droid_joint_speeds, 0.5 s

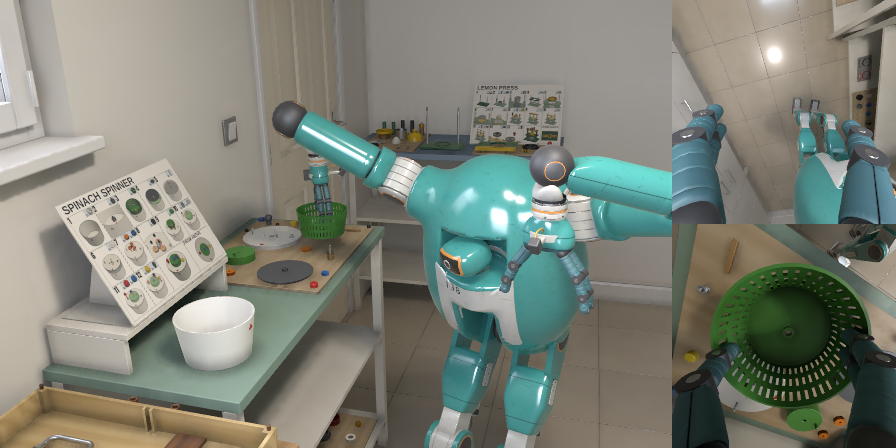R joints 149 80 77 110 63 66 -27, -77 -610 120, -2 0 -100, 67 74 -1, 114, tips 0 -60 147, 12 70 147, -12 70 146. L joints 110 87 -57 117 -64 105 -28, 390 260 234, 0 0 -100, 0 -100 0, 126, tips 0 75 145, 12 -74 147, -12 -74 147. Torso joints 433. Base. Camera 1492 643 775, -75 -57 -33, -59 80 -5

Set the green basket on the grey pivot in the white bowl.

[-0.17, -0.69, 0.24, 0.28, -0.11, 0.12, 0.44, 0.00, 0.000, -0.006, -0.003, 0.000, 0.000, 0.000, 0.000, 0.000, 0.000, 0.00, 0.00, 0.00, 0.00, 0.00, 0.00, 0.00, 0.00, 0.000, 0.000, 0.000, 0.000, 0.000, 0.000, 0.000, 0.000, 0.000, 0.000, 0.000, 0.000, 0.000]
